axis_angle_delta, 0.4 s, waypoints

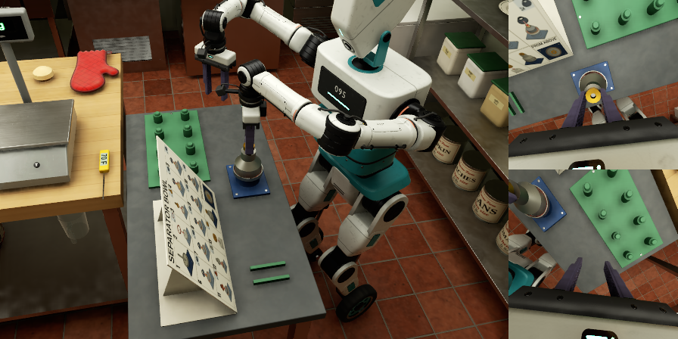R 380 -338 1062, 0 0 -100, 45 -90 0, 54. L 406 -82 1035, 0 0 -100, -49 -87 0, 34. Base. Camera 967 785 1953, -40 -59 -70, -85 53 4

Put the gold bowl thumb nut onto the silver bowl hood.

right position: 0.0 0.0 0.0
left position: 0.1 0.0 0.0; rotation: 0.00 0.00 -1.00 12.0; gripper: 4.4
base: 0.0 0.0 0.0
